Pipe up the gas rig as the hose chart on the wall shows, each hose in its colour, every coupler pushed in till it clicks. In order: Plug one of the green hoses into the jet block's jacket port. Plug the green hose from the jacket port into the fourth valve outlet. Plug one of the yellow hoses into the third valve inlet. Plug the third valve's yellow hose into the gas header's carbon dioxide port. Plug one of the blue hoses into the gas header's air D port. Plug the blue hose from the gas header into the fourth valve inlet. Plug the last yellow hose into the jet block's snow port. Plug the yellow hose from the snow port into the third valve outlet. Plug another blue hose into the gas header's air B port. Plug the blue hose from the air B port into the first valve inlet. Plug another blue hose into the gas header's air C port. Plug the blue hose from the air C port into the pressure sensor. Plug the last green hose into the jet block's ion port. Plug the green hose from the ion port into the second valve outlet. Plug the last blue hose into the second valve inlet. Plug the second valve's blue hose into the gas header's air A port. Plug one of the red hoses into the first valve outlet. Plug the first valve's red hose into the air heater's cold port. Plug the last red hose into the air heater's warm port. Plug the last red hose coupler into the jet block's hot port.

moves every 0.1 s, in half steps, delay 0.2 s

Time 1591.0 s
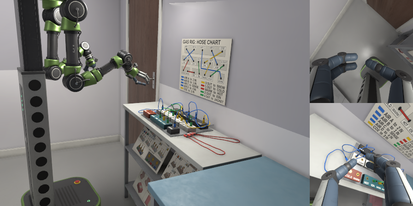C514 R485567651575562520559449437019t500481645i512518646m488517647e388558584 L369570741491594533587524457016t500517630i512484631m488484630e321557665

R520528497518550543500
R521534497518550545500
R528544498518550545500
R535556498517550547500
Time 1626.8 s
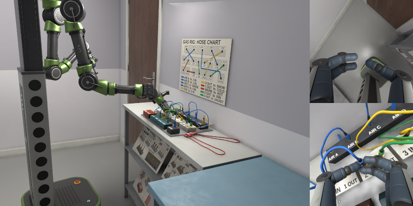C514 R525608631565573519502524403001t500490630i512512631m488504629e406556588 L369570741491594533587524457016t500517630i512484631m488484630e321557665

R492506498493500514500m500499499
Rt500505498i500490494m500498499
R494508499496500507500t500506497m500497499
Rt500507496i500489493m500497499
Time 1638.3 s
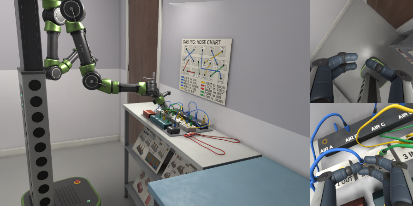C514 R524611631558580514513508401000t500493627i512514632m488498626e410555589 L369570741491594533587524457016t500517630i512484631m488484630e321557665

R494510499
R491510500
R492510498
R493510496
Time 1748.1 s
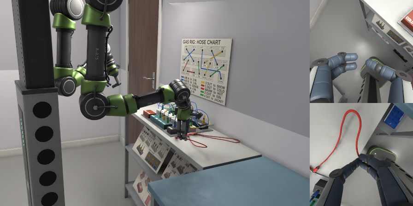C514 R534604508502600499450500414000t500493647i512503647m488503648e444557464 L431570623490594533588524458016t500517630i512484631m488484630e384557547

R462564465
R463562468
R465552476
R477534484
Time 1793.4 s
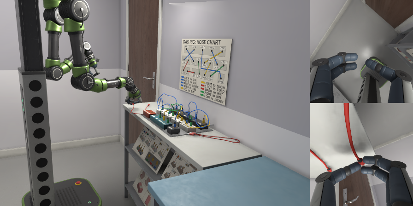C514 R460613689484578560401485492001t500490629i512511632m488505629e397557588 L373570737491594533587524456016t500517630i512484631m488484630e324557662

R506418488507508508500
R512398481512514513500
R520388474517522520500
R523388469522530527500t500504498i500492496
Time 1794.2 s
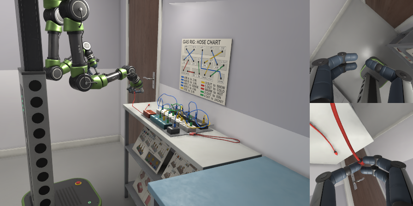C514 R464587684484566574405468508000t500490629i512511632m488504628e395558584 L373570737491594533587524456016t500517630i512484631m488484630e324557662

R521454463533544541500t500502499
R520460465531544540500m500502501
R519464467531544540500
R519468467531544540500
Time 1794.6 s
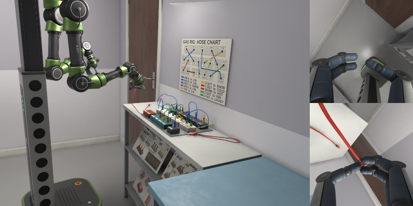C514 R468579679490550586417448521000t500491628i512511632m488504628e393558582 L373570737491594533587524456016t500517630i512484631m488484630e324557662

R518470469533544541500
R518474469533544541500
R518474469531544540500
R518474469531544540500
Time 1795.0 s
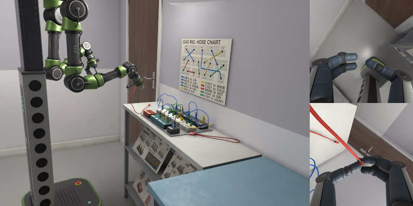C514 R472572673506531595441424528001t500490629i512511632m488505629e387558578 L373570737491594533587524456016t500517630i512484631m488484630e324557662

R515476470531544540500
R517478471531544540500
R515480470532542543500
R517480471532542543500
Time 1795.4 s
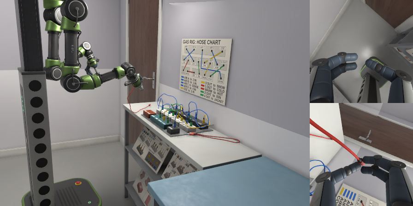C514 R476568669522519596465410526001t500490629i512511632m488505629e384557577 L373570737491594533587524456016t500517630i512484631m488484630e324557662

R517482471532542543500
R518484473530544542500
R518486473530544542500
R518488473530542542500
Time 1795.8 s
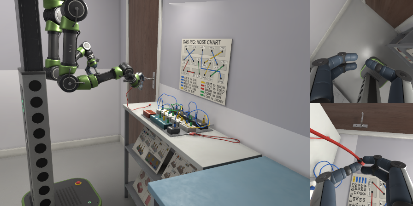C514 R479565665541510591493401514001t500490629i512511632m488505629e380557575 L373570737491594533587524456016t500517630i512484631m488484630e324557662

R518488473532542543500
R521490472531542545500
R521492472531542545500
R523496473529542544500
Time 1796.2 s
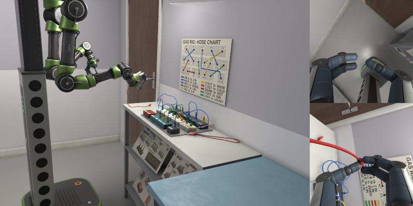C514 R483563660563508578521403493001t500490629i512511632m488505629e378556573 L373570737491594533587524456016t500517630i512484631m488484630e324557662

R523498473529540544500
R523500476531540545500
R524502474530540547500
R524504474530540547500
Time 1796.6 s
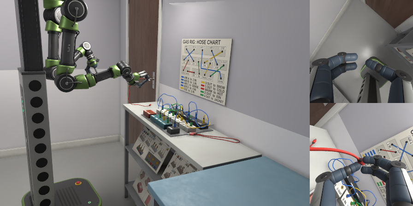C514 R487563656575513565539412473001t500490629i512511632m488505629e378556573 L373570737491594533587524456016t500517630i512484631m488484630e324557662

R527508473530540547500
R527512473530538547500
R529514474532538548500
R529516474532538548500
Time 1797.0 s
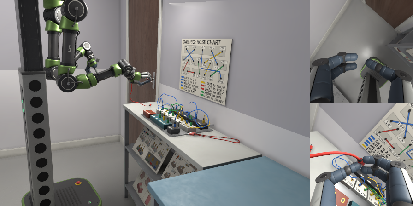C514 R492563651583524550551431449001t500490629i512511632m488505629e380557575 L373570737491594533587524456016t500517630i512484631m488484630e324557662

R529518474531538549500
R529522474529536549500
R531524475531536549500
R532530473531536549500
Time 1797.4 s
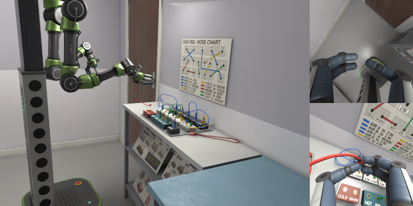C514 R497567647584540537553456427001t500490629i512511632m488505629e383557577 L373570737491594533587524456016t500517630i512484631m488484630e324557662

R534538473531536549500
R534552473532534548500
R532572476529530544500t500502500i500492494
R531594480526526538500
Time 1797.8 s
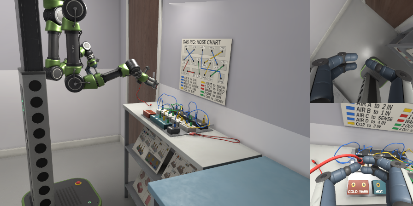C514 R502572643577557529544484412001t500490629i512511632m488505629e389558580 L373570737491594533587524456016t500517630i512484631m488484630e324557662

R529608488521520533500
R525614495518516527500
R519598498514514521500t500505498m500499500
R512578499510510516500t500506497i500491494m500498499
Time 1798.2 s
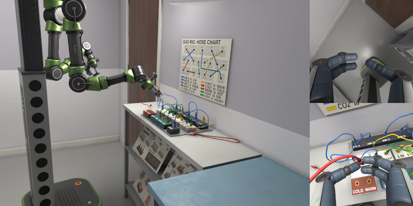C514 R507586639566570527531508405001t500489630i512511631m488505629e394558582 L373570737491594533587524456016t500517630i512484631m488484630e324557662

R506546501t500509495i500491496m500497499
Rt500505497i500493497m500499500
hold
R498500499
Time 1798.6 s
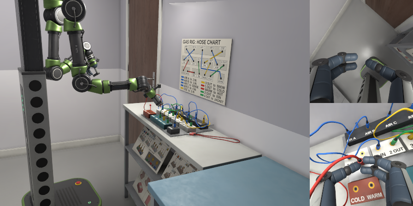C514 R510601639560575528523517404000t500491629i512511632m488504628e398557583 L373570737491594533587524456016t500517630i512484631m488484630e324557662

hold
hold
R504508500499494497500
R512516504498488495500
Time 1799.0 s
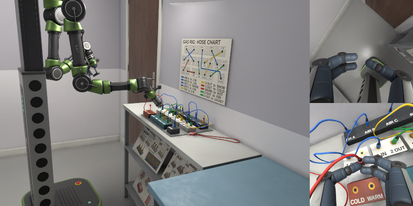C514 R510602640560575528523517404000t500491629i512512632m488503628e398557583 L373570737491594533587524456016t500517630i512484631m488484630e324557662

R518522505496482494500
R520522506496480494500
R516520504496480494500
R513516505498484495500
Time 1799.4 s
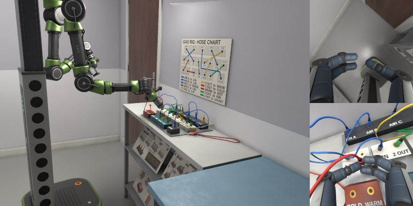C514 R512604640560574531530515406000t500491629i512512632m488503628e400557584 L373570737491594533587524456016t500517630i512484631m488484630e324557662

R515510505
R516504508
R520500510500498500500
R519498512
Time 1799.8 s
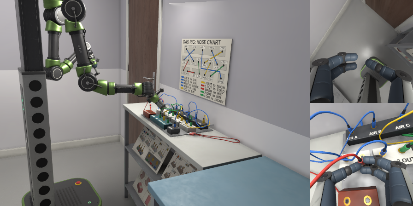C514 R515607641559573535538513408000t500491629i512512632m488503628e406556585 L373570737491594534587524456016t500517630i512484631m488484630e324557662

R519498512
R517498511
hold
R502500501
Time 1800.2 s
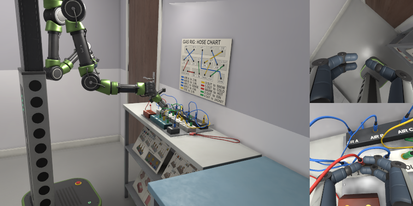C514 R519607643559573535539513409000t500491629i512512632m488503628e410556586 L373570737491594533587524456016t500517630i512484631m488484630e324557662

R498500499
R496502498
R498506499
R498508499
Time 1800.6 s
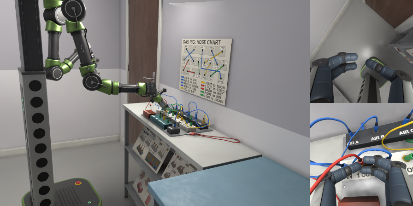C514 R519608644559573535539513409000t500491629i512512632m488503628e411556586 L373570737491594534587524456016t500517630i512484631m488484630e324557662

R498508499497500501500
R496508498494500504500
R495508497490500506500
R495508497488500510500t500505497i500492496
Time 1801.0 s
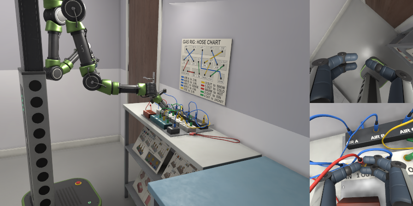C514 R519609644559573535539513409000t500491629i512512632m488503628e411555586 L373570737491594533587524456016t500517630i512484631m488484630e324557662

Rt500506497i500491496m500499500
Rt500507496i500490495m500498499
R497504496496500503500t500508495
Rt500509494i500488494m500497498
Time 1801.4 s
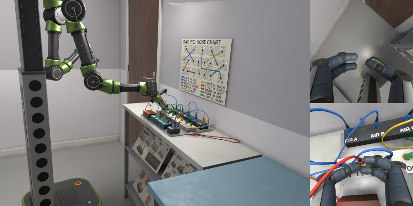C514 R519609643556577531538509408000t500491629i512512632m488503628e412555587 L373570737491594533587524456016t500517630i512484631m488484630e324557662

Rt500510493
Rt500510494
R499504497499500502500
R499504497495500504500
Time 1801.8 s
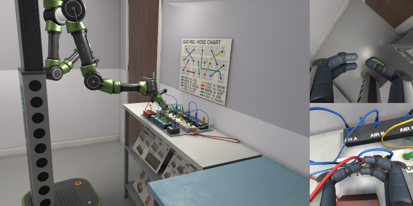C514 R519609643555578530538509408000t500491628i512512632m488501627e412555587 L373570737491594533587524456016t500517630i512484631m488484630e324557662

R499504497493500505500
R500506496
R498508495
R496508494
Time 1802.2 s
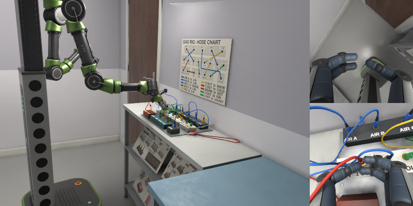C514 R519609643554579529538507408000t500491628i512512632m488501627e413555587 L373570737491594533587524456016t500517630i512484631m488484630e324557662

R496508495
R495506497
R497506501
R500504500
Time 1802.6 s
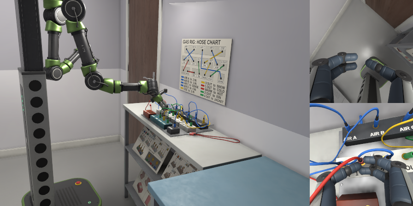C514 R519610643554580528538507408000t500491628i512512632m488501627e413555587 L373570737491594533587524456016t500517630i512484631m488484630e324557662

hold
hold
R497502496
hold
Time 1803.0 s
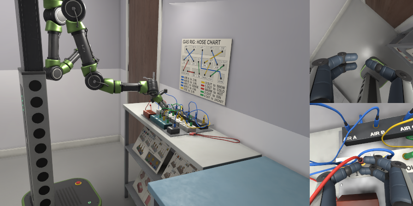C514 R519610643554580528538507408000t500492628i512512632m488501627e414555587 L373570737491594533587524456016t500517630i512484631m488484630e324557662

hold
hold
R499506497t500515489i500483490m500494496
R499508497t500520483i500479486m500490493
Ri500478486
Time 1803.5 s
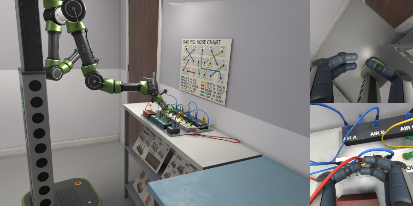C514 R519610643553580528538507408000t500491628i512512632m488501627e413555587 L373570737491594533587524456016t500517630i512484631m488484630e324557662

Rt500520483
hold
hold
R496510498
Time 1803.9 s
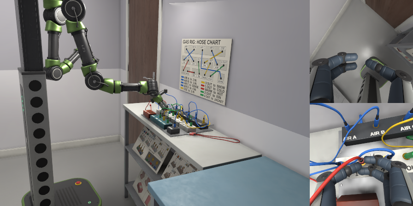C514 R519610643554580528538507408000t500492628i512513632m488498626e414555588 L373570737491594533587524456016t500517630i512484631m488484630e324557662

R496512498
hold
hold
hold
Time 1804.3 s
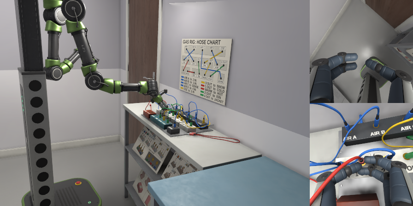C514 R519611643554579528538507408000t500492627i512513632m488498626e414555588 L373570737491594533587524456016t500517630i512484631m488484630e324557662

R495512497
hold
hold
R493512496
